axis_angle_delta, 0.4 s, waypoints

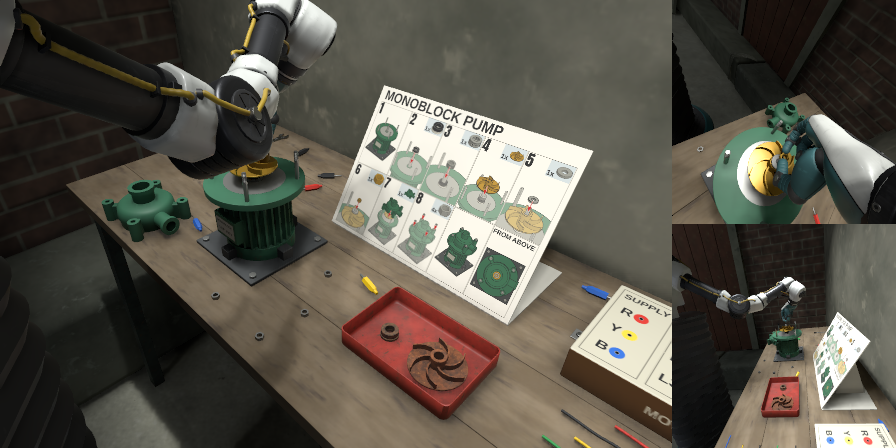R 494 -377 218, -15 7 -99, 42 91 0, 2, tips 18 34 106, 19 57 108, 6 45 62, -10 43 56, -22 42 51. Base. Camera -315 -439 592, 82 -9 -57, -12 -99 -1

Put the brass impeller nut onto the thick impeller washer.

position: 0.0 0.0 -1.3; rotation: 0.25 0.97 -0.01 0.5; gripper: 0.0; thumb: 0.0 0.6 -0.3; index: 0.1 -0.7 -0.4; middle: 0.0 0.0 0.0; ring: 0.0 0.0 0.0; little: 0.1 -0.1 0.0
base: 0.0 0.0 0.0
